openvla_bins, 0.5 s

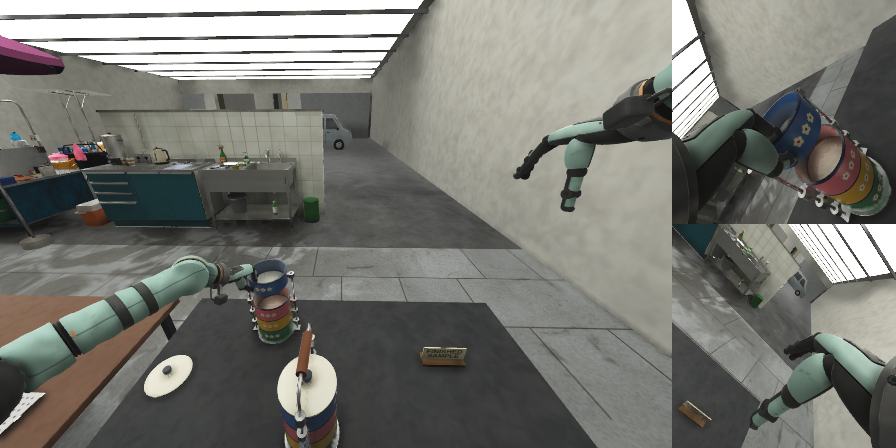R 318 -57 346, 1 79 61, 1 -61 79, 81, tips 13 -10 103, 18 89 104, 3 90 105. L -249 191 679, 15 75 64, -50 62 -60, 0, tips 12 -31 103, 19 -39 105, 5 -40 104. Base. Camera 696, 0 -90 -43

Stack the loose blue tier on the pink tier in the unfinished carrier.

128 128 128 128 128 128 255 128 128 128 128 128 128 128 128 128 128 140 134 128 128 128 0 128 128 128 128 128 128 128 128 128 128 128 128
